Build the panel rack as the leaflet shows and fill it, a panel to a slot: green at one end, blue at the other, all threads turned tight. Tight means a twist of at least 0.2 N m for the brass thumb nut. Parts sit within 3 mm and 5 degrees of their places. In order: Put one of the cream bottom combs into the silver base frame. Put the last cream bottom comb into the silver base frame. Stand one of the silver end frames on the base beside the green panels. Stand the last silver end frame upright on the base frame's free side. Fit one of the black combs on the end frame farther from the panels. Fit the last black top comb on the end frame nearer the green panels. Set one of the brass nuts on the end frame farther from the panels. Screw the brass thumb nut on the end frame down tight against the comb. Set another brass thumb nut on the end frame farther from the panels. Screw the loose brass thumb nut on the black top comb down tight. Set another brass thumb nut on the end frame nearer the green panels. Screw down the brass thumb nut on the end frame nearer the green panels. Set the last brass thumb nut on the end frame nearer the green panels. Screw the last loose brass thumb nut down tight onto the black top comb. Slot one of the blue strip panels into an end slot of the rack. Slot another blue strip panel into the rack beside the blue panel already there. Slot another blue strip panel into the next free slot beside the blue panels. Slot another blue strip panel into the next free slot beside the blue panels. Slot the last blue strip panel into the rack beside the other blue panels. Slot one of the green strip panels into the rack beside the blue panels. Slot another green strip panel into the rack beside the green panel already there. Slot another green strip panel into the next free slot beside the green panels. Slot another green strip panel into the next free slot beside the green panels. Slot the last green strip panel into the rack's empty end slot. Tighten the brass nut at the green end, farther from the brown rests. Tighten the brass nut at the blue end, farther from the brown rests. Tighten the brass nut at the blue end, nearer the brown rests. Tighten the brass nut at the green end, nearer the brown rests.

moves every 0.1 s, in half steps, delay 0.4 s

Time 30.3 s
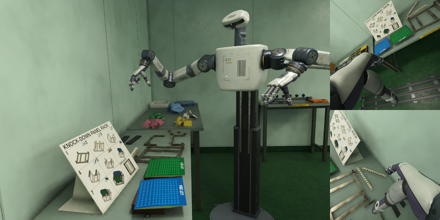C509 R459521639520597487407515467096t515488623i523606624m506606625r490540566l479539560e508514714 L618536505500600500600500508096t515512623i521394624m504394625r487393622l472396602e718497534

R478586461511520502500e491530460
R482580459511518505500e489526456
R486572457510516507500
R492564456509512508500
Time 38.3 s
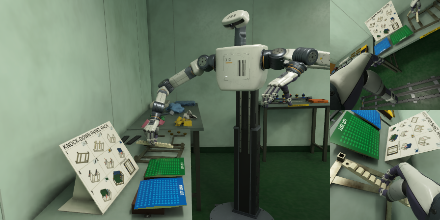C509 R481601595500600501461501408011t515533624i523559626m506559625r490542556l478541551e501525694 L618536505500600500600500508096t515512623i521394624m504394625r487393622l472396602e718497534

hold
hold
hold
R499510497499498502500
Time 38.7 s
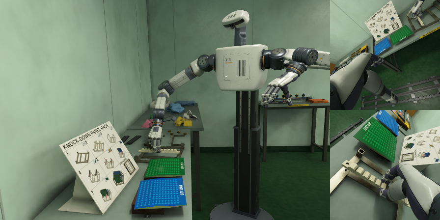C509 R485611593500600500479500402011t515533624i523559626m506559625r490542556l478541551e501528690 L618536505500600500600500508096t515512623i521394624m504394625r487393622l472396602e718497534

R498518496499496502500
R498522499499496502500
R498518499
R500518500
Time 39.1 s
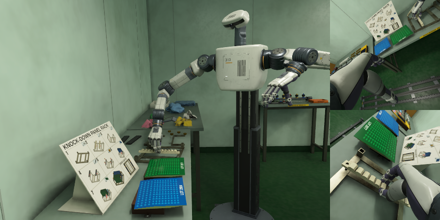C509 R485612593500600500479500402011t515533624i523559626m506559625r490542556l478541551e501528690 L618536505500600500600500508096t515512623i521394624m504394625r487393622l472396602e718497534

R500516500
R500510500
hold
hold
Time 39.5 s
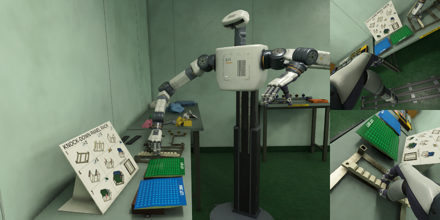C509 R485616593499600499481499402011t515533624i523559626m506559625r490542556l478541551e502530689 L618536505500600500600500508096t515512623i521394624m504394625r487393622l472396602e718497534

Rt501513496i499494498m500494497r500501500
Rt500504499i500498499m500498499
Rt500499500i500501500m500501500r500499500
Rt500497500i500503500m500503500r500499500
Rt500495500i500505500m500505500
Rt500488500i500513500m500512500r500499504l500500503
Rt500491500i500510500l500499503
Rt500495500r500499507l501498506
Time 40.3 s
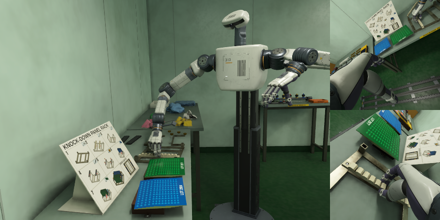C509 R485618593499600499481499402013t515532625i523560626m506559625r490543556l478541551e502531688 L618536505500600500600500508096t515512623i521394624m504394625r487393622l472396602e718497534

hold
Rr500500504l500500503
Rl500500502
Rr500500502
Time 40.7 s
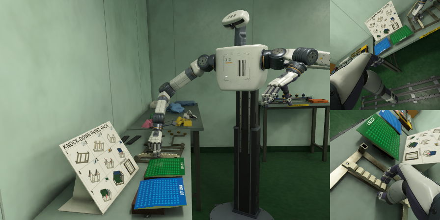C509 R485618593499600499481499402034t515522625i523571626m506570625r490541559l478541553e502531688 L618536505500600500600500508096t515512623i521394624m504394625r487393622l472396602e718497534

R500496500
R500472500l500500501
R497448501
R481434506500506500500
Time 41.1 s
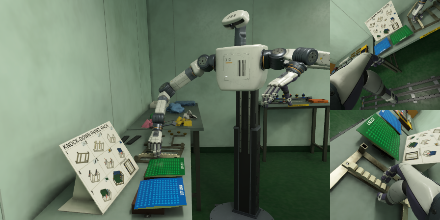C509 R485618593499600499481499402036t515521625i523572626m506572625r490541565l479540558e502531688 L618536505500600500600500508096t515512623i521394624m504394625r487393622l472396602e718497534

R462438513500514500500
R427458523500526500500
R396482531501536498500
R376496536501544498500
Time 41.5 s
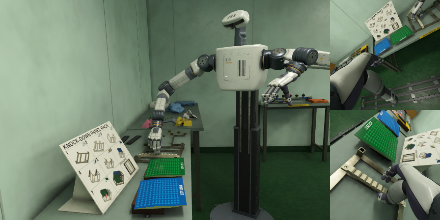C509 R485611593499600499480499402036t515521625i523572626m506572625r490540566l478539559e501529690 L618536505500600500600500508096t515512623i521394624m504394625r487393622l472396602e718497534

R370500537500546500500
R372500539500546500500
R371500540500546500500
R372500539502546501500
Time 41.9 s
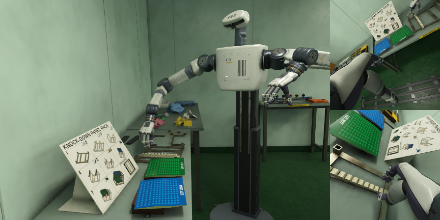C509 R469604598500600500462500408036t515521625i523572626m506572625r490540566l478539559e499523693 L618536505500600500600500508096t515512623i521394624m504394625r487393622l472396602e718497534

R375502538502544501500
R379508536502542501500
R390518534500538500500
R424534523499528502500
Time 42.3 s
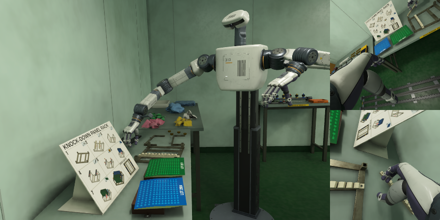C509 R443604605500600500434500424036t515521625i523572626m506572625r490540566l478539559e499524690 L618536505500600500600500508096t515512623i521394624m504394625r487393622l472396602e718497534

R460544512501516503500
R486534503
hold
hold
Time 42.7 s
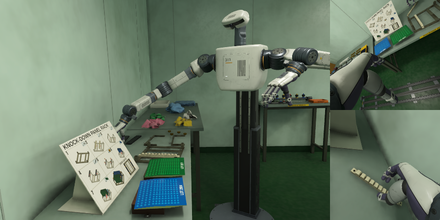C509 R420606612501600499416501446036t515521625i523572626m506572625r490540566l478539559e498528679 L618536505500600500600500508096t515512623i521394624m504394625r487393622l472396602e718497534

hold
R501520503
R501538503
R500546500
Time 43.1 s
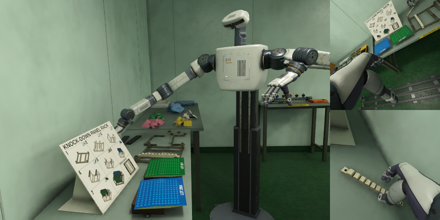C509 R416611613500600500414500449036t515521625i523572626m506572625r490540566l478539559e498531671 L618536505500600500600500508096t515512623i521394624m504394625r487393622l472396602e718497534

R498538499
R500524500
hold
hold
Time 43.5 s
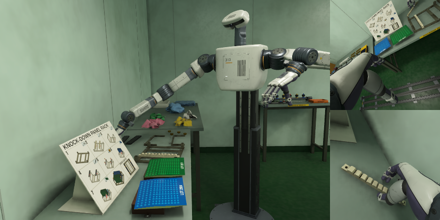C509 R417616614500600500414500449036t515521625i523572626m506572625r490540566l478539559e499533669 L618536505500600500600500508096t515512623i521394624m504394625r487393622l472396602e718497534

hold
Rt500506500i500495500m500495500
hold
Rt500506500i500494500m500495500
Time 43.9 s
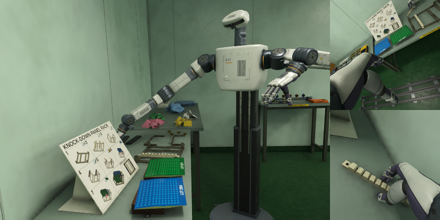C509 R416620614500600500414500449036t515521625i523572626m506572625r490540566l478539559e500535664 L618536505500600500600500508096t515512623i521394624m504394625r487393622l472396602e718497534

Rt500506500i500494500m500495500
Rt500505500i500494500m500495500
Rt500505500i500494500m500495500
Rt500505500i500494500m500495500
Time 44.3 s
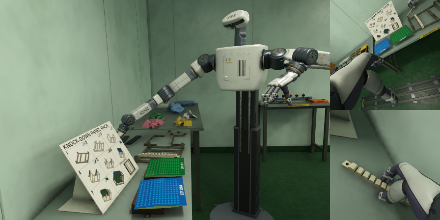C509 R416620614500600500414500449027t515526625i523568626m506568625r490540566l478539559e500535664 L618536505500600500600500508096t515512623i521394624m504394625r487393622l472396602e718497534

Rt500506499i500494499m500495500
Rt500501499i500499499m500495500
Rt500506498i500496499m500499499
Rt501514496i499494498m500497498r500500498l501500498
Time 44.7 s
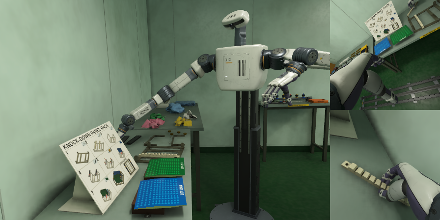C509 R416620614500600500414500449015t515532625i523561626m506562625r490540566l478539559e500535664 L618536505500600500600500508096t515512623i521394624m504394625r487393622l472396602e718497534

Rt501520494i498491498m500494497r500500497
R500484500t502520494i498490497m499493497l501500497
R504456501500496500500r500500497e487476547
R522430503500488500500t502518494m499492496r500500497l500500498
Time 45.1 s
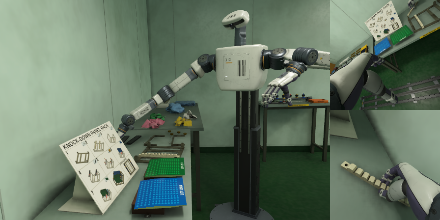C509 R416620614500600500414500449013t515532625i524559626m506560625r490540566l478539559e500535664 L618536505500600500600500508096t515512623i521394624m504394625r487393622l472396602e718497534

R555418508500476500500i498489496r500500497l500500498
R591430512501466498500
R616456514501460498500r500500497l500501498
R632480513499458497500
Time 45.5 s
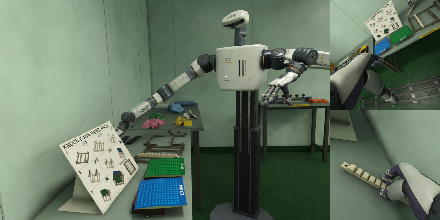C509 R417614614499600500415500448011t515534625i524559626m506560625r490540562l479539556e499533668 L618536504500600500600500508096t515512623i521394624m504394625r487393622l472396602e718497534

R636494513498458499500r500501497l500501498
R638500514498460499500
R635500515499460497500
R635500515499460497500r499501499l500501499
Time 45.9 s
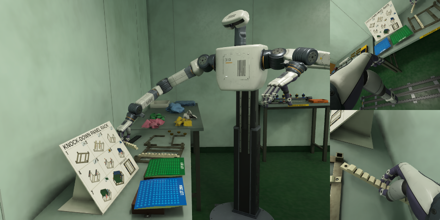C509 R435603616499600501429500430011t515534625i524559626m506560625r491540559l479540554e498523690 L618536505499600500600500508096t515512623i521394624m504394625r487393622l472396602e718497534

R636500513499460497500
R632508513501460498500
R620518512500464500500r500502499
R590534510498472499500
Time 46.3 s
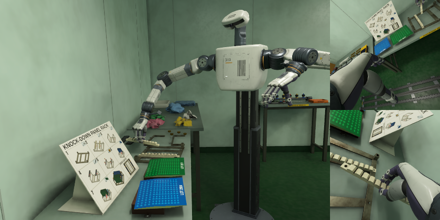C509 R462603619499600500451500413011t515534625i524559626m506560625r491541557l479541552e500511703 L618536505500600500600500508096t515512623i521394624m504394625r487393622l472396602e718497534

R554548506498484499500
R522544503
R506524502501498498500
R500506500
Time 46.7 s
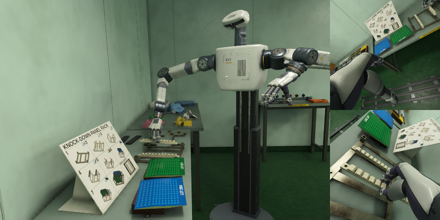C509 R487605622499600500475500403011t515534625i524559626m506560625r490543556l478542551e501505708 L618536505500600500600500508096t515512623i521394624m504394625r487393622l472396602e718497534

hold
hold
R500506500494504498500
R500514500491508496500
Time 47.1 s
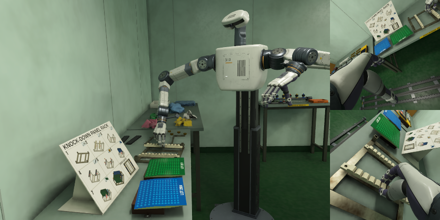C509 R492612622500600500479500402011t515534625i524559626m506560625r490543556l478542551e502510708 L618536505500600500600500508096t515512623i521394624m504394625r487393622l472396602e718497534

R499518502
R500518500
R500518500
R501516498
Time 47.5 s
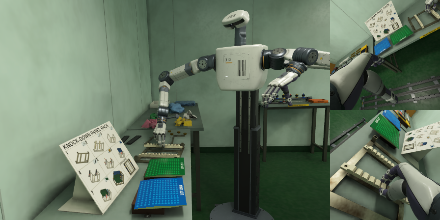C509 R492613622501600498478498402011t515534625i524559626m506560625r490543556l478542551e503511708 L618536505500600500600500508096t515512623i521394624m504394625r487393622l472396602e718497534

R500510500
hold
hold
hold
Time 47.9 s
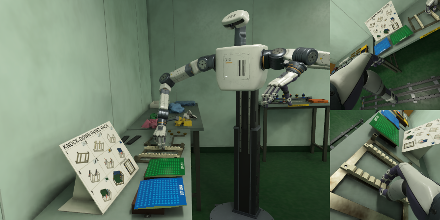C509 R492617622502600496476497403011t515534625i524559626m506560625r490543556l478542551e504514708 L618536505500600500600500508096t515512623i521394624m504394625r487393622l472396602e718497534

Rt501509497i499494498m500496498
Rt501500500i500499500m500499500
Rt500498500i500502500m500502500
Rt500497500i500505500m500504500
Rt500491500i500512500m500511500r500499502l500499501
Rt500490499i500512499m500511500r500496503l500500503
Rt500493499i500507499m500506500r500499505l500499504
